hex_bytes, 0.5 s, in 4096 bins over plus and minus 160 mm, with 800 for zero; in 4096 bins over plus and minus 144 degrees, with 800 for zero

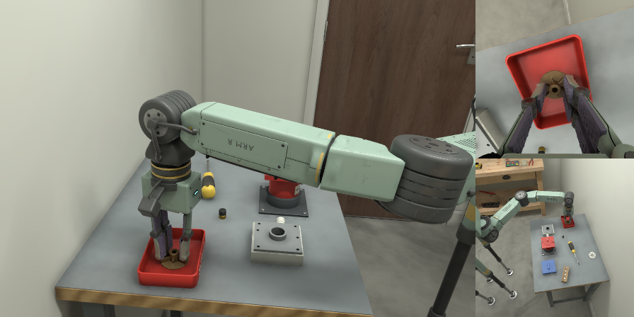R -96 440 549, 0 100 0, -94 0 33, 27. Base. Camera 473, 2 43 90, 100 -4 0

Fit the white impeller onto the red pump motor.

72784268E800800800C59800800800
